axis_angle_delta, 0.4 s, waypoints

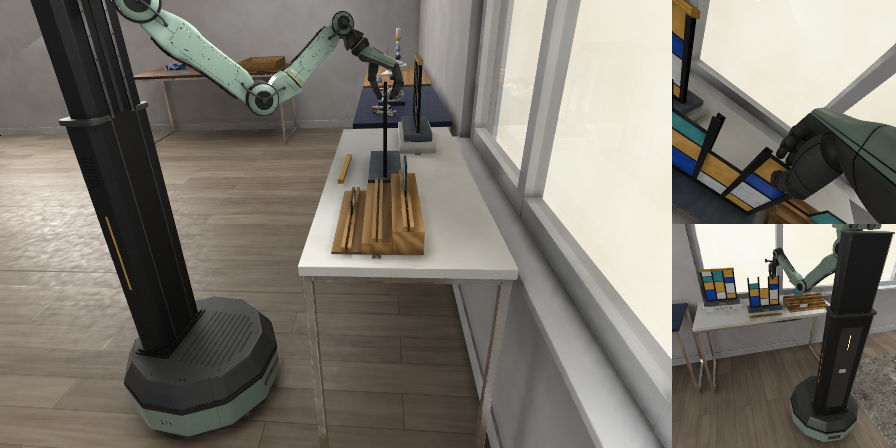R 684 374 1108, 7 2 -100, 99 14 7, 21, tips 20 36 148, 27 76 150, 5 76 150, -16 76 145. Base. Camera 876 -1089 1381, -23 86 -46, 97 23 -5

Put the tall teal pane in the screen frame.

position: 0.2 -0.8 4.1; rotation: 0.26 -0.97 -0.02 0.6; gripper: 2.1; thumb: 0.0 0.0 0.0; index: 0.0 -0.1 0.0; middle: 0.0 0.0 0.0; ring: 0.0 0.0 0.0
